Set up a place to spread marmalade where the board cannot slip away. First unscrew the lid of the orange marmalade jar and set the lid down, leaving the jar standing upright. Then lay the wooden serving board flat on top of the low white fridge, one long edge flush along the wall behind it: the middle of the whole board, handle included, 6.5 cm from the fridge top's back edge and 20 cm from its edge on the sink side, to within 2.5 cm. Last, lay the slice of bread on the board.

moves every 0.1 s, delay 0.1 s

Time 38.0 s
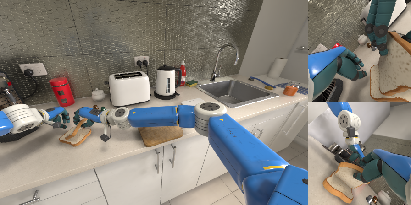C530 R417593362429568519434427518007t515535624i521556625m504558625e547566334 L393601371496595531511531406014t515468625i521439625m504439625e375542255

hold
R501497499
R501494499 L502496499
R501489499 L501493499
R502483499 L501489499
R503479499 L501488499
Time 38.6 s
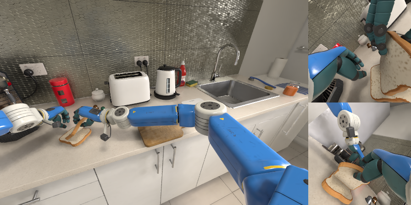C530 R417591362429568519434427518007t515535624i521556625m504558625e547565334 L393600371496595531511531406014t515468625i521439625m504439625e375542254

R510480502 L502487498
R517484505 L501487497t500506500i500494500m500494500
R524490509 L500488495496496499500t500509500i500491500m500491500
R528495510 L500491493492491497500t500508500
R531498511 L500494490489488496500
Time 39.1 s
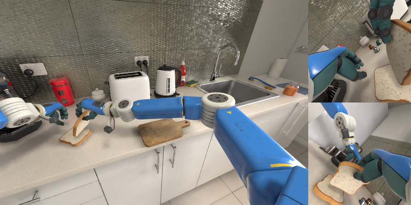C530 R422584364429568519434427518007t515535624i521556625m504558625e553558335 L392594370496596529513529405023t515472625i521434625m504434625e375539254

R531500511 L500496488488487496500
R530499511 L498497486487486496500
R529500510 L498497486487486496500
R524498509 L499497488489488497500
R518499506 L500497491492491498500
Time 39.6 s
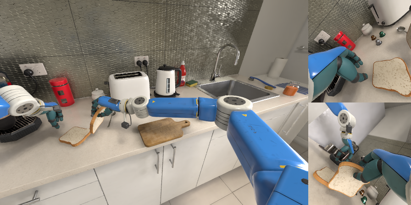C530 R437584369429568519434427518007t515535624i521556625m504558625e565560333 L391593363498600508536508407032t515477625i521430625m504430625e378535256

R511498504 L499498494495495499500e505495506
hold
hold
hold
hold
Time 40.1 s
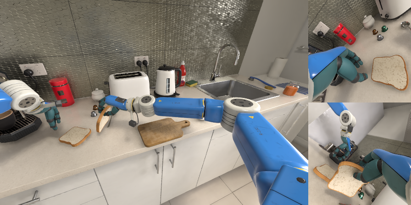C530 R441584371429568519434427518007t515535624i521556625m504558625e569561332 L391593361500600500544500410032t515477625i521430625m504430625e379532258

hold
hold
hold
hold
L506503502
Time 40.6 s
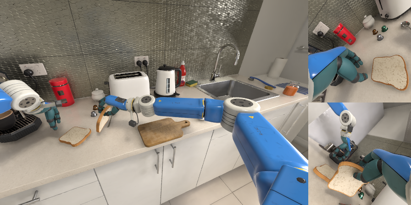C530 R441584371429568519434427518007t515535624i521556625m504558625e569561332 L391593361500600500544500410032t515477625i521430625m504430625e379532258

L512508506
L519515510
L522518513500499500500
L523521513
L521520512
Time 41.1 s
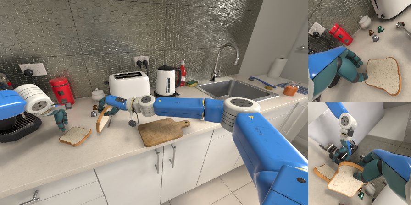C530 R441584371429568519434427518007t515535624i521556625m504558625e569561332 L397599365500600500544500410032t515477625i521430625m504430625e382535263

L514518507
L507514502
L501511495
L499509489501501500500e496500495
L496504480501503500500
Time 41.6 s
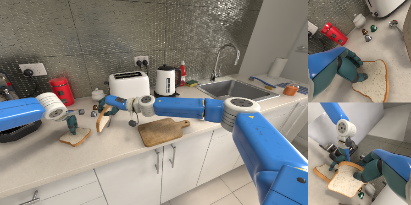C530 R441584371429568519434427518007t515535624i521556625m504558625e569561332 L403608368500600500544500410032t515477625i521430625m504430625e384540268

L495500471500505500500
R500498498 L494499466500505500500
L494500465500505500500
L494500465499504500500
L494499465499505499500
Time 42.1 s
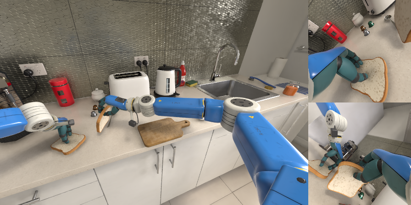C530 R441584371429568519434427518007t515535624i521556625m504558625e569561332 L400609355500600501538501407032t515477625i521429625m504430625e377537257

L494499466500505500500m501500501
L494499466500505500500
L495499466499505500500
L494499466499505500500e492494469
L494499466499505500500
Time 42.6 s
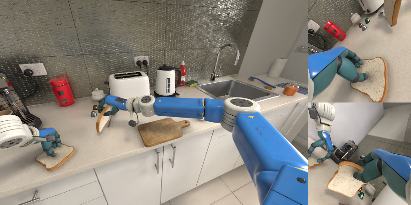C530 R441584371429568518434427518007t515535624i521556625m504558625e569561332 L397609338500600501530501405032t515477624i521429625m505429626e370536241

L495499466500504500500m499500500
L495499466500504499500
L495498467500505499500m499500499
L496492474499504500500i501501500
L497486482499503500500t501500499
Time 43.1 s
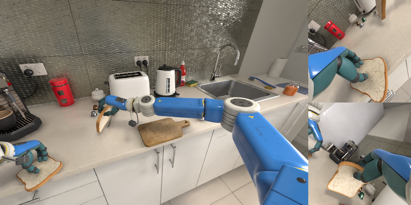C530 R441584371429568518434427518007t515535624i521556625m504558625e569561332 L394609322500600501522501402032t515477624i521429625m504429626e367534224

L499482491i500501500
L500483497t501500500i499500500
L501488499t500500501
L501493500
hold
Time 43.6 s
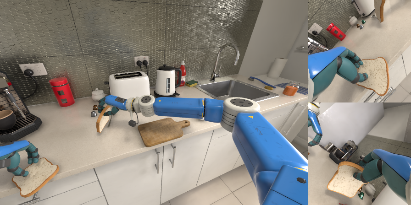C530 R441584371429568519434427518007t515535624i521556625m504558625e569561332 L393603317501600500520500402032t516477624i521430625m504429625e368532217

hold
L501499499
hold
Le498507500
Le496513499
